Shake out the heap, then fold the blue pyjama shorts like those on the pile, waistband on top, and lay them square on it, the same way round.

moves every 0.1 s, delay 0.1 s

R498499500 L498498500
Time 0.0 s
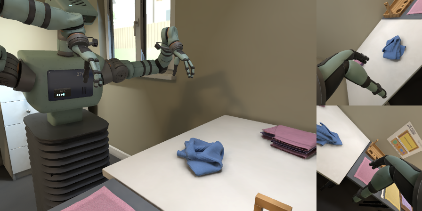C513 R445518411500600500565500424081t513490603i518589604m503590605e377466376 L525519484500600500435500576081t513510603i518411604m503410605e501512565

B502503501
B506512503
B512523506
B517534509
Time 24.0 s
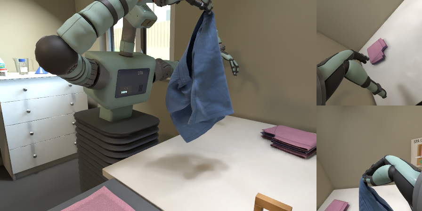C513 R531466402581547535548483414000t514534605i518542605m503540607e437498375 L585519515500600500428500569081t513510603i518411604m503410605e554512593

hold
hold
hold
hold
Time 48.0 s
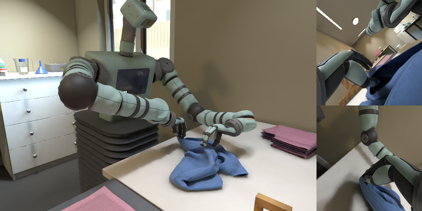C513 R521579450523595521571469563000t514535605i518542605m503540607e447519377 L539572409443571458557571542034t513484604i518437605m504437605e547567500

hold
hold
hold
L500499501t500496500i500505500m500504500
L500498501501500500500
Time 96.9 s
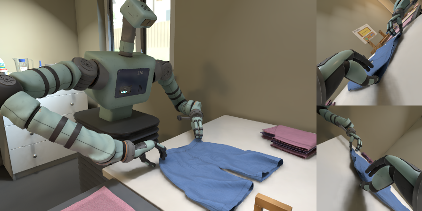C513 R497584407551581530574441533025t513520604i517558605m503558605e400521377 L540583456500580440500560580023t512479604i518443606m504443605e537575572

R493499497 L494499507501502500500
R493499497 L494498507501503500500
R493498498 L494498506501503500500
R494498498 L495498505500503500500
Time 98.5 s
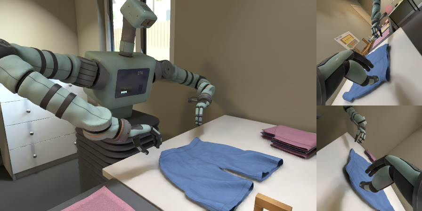C513 R492569402539590521579456542025t513520604i517558605m503558605e398499379 L544568465488591460528541587023t512479604i518443606m504443605e565539575

R510477497496500507500e522465503 L512478502507496498500
R513476497496500507500e525464505 L514477501507497498500
R515476496496500506500e527465507 L515477501506497499500
R516476496497500506500e528466509 L515478500506496499500
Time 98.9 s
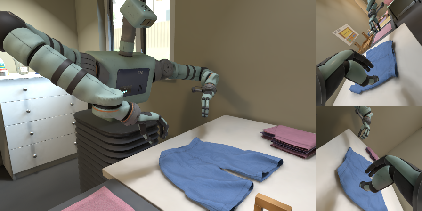C513 R497559400529595515583467545025t513520604i517558605m503558605e406484381 L550559466492595470523531592023t512479604i518443606m504443605e569525573

R516476496497500506500e527469511 L515478499506496498500
R516477496496500505500e525473511 L515478499505497498500
R516479496497500505500e523479510 L514479498505497499500
R517480496497500505500e522484509 L513480498505497499500
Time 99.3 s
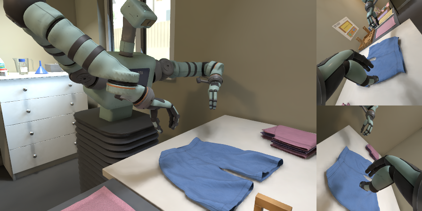C513 R504550398520597511586477546025t513520604i517558605m503558605e417470385 L557550466495597478519522596023t512479604i518443606m504443605e571517570

R517482497497500504500 L513481498504498499500
R516483497498500503500 L513482498504498499500
R513485497499500503500 L510485498503498498500
R507490499499500502500 L505490499
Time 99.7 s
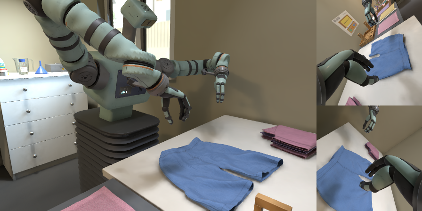C513 R512543396514599508587484547025t513520604i517558605m503558605e426463390 L564542465497599485516515598023t512479604i518443606m504443605e573513567

hold
L499498501500500500500
hold
hold
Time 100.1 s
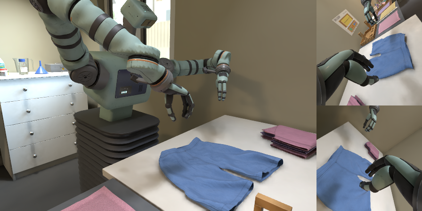C513 R513541396513599507587486547025t513520604i517558605m503558605e428461391 L565541465498599485515515598023t512479604i518443606m504443605e574512566

hold
hold
B504501500
B516505500
B529509500
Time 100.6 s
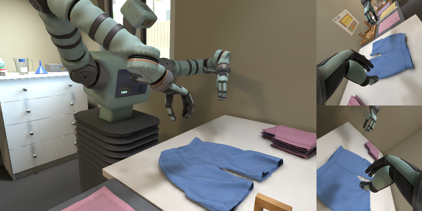C513 R513541395513599507587485547025t513520604i517558605m503558605e429461391 L565540464498599485515515598023t512479604i518443606m504443605e574512565

B535511499
B533510499
B522507500
R493494504
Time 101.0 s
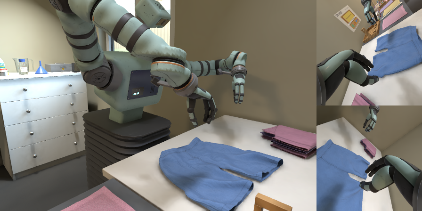C513 R529543387512599507587486547025t513520604i517558605m503558605e442462384 L581542456497599486515515598023t512479604i518443606m504443605e587513558

hold
hold
hold
hold
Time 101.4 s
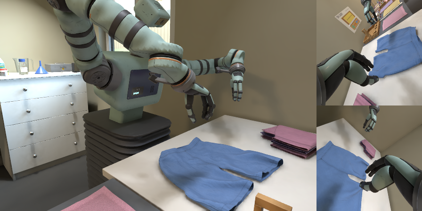C513 R526540389513599506587485547025t513520604i517558605m503558605e442461384 L578540458498599485515515598023t512479604i518443606m504443605e588511559

hold
hold
hold
hold
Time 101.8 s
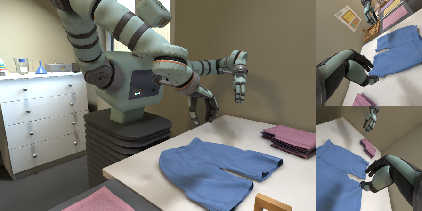C513 R528541388512599507587486547025t513520604i517558605m503558605e443461384 L580541457497599485515515598023t512479604i518443606m504443605e589512558

hold
L496504500499503501500t500504500i500495500m500495500
R500499500 L491509501497505502500t500505500i500494500m500494500
L487512503496507502500
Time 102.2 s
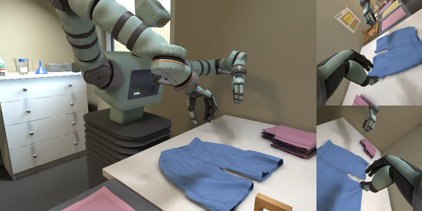C513 R528541388513599507587486547025t513520604i517558605m503558605e443461384 L578543457496599484518516597027t512480605i518441606m504441605e589513558

L484513504496508502500
L483515503495509502500
L482517502495510503500
L481518503495510503500
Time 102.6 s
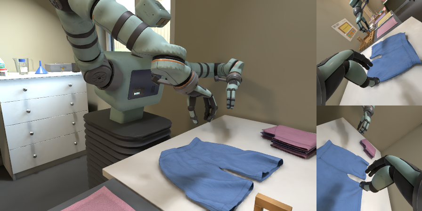C513 R528541388513599507587486547025t513520604i517558605m503558605e443461384 L572550458491597478530524592033t512483604i518437606m504437605e587518561

L481519503494511503500
L480520503494511503500
L480520503494511503500
L480519503494511503500
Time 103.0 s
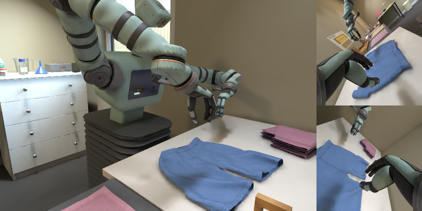C513 R528541388513599507587486547025t513520604i517558605m503558605e443461384 L563559459482594472543533584033t512483604i518437606m504437605e586529562

L480519503494511503500
L481519503495511503500
L482518502495510503500
L483516502495509502500
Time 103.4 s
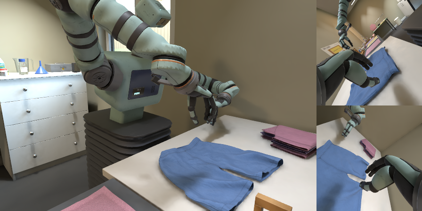C513 R528541388513599507587486547025t513520604i517558605m503558605e443461384 L554568460472590467554543572033t512483604i518437606m504437605e582542562

L485514502496508502500
L487512502496507502500
L489510502497506501500
L493505501499504501500
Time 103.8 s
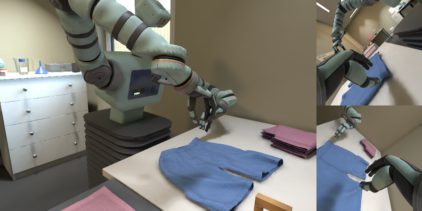C513 R528541388513599507587486547025t513520604i517558605m503558605e443461384 L548574460465587465561549562033t512483604i518437606m504437605e578551561

hold
L499498500500500500500
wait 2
R500498502501500500500 L500499501
R503498504503501500500
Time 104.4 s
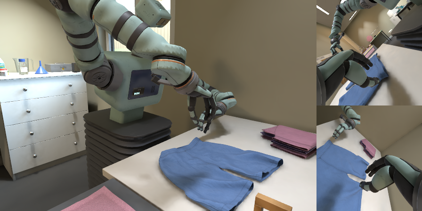C513 R528541388513599507587486547025t513520604i517558605m503558605e443461384 L547575460464587465562550560033t512483604i518437606m504437605e577553560

R507498507506503499500
R512497511509504499500
R516496515512506499500e515506497
R520496519515507499500e518507497
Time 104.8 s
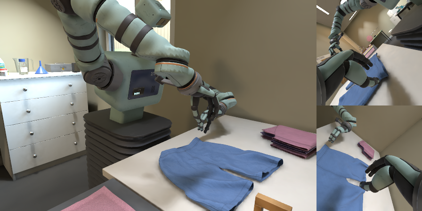C513 R532541391513598515589481542025t513520604i517558605m503558605e445463383 L547575460464587465562550560033t512483604i518437606m504437605e577553560

R525494522519508499500e519511495
R528493524522510499500e520516493
R531492526526511500500e522519492
R534491528530512501500e524522492
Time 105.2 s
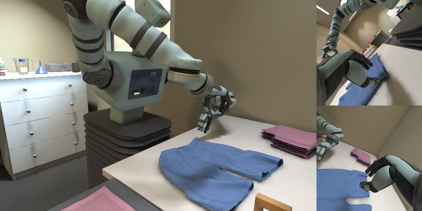C513 R543539401517590539593472524025t513520604i517558605m503558605e453467381 L547575460464587465562550560033t512483604i518437606m504437605e577553560

R536489528534514501500e525526492
R538487527537515502500e525530492
R539486523541516504500e524534492
R540486519545517505500e524539493
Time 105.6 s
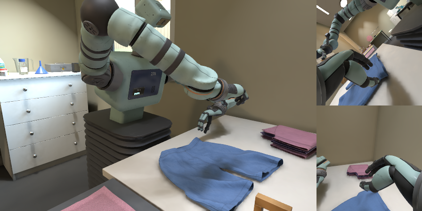C513 R560533415526562574595472490025t513520604i517558605m503558605e464477379 L547575460464587465562550560033t512483604i518437606m504437605e577553560

R539489513548518507500e524544494
R538491506552519509500e522547496
R536496498556519511500
R534504489559519514500
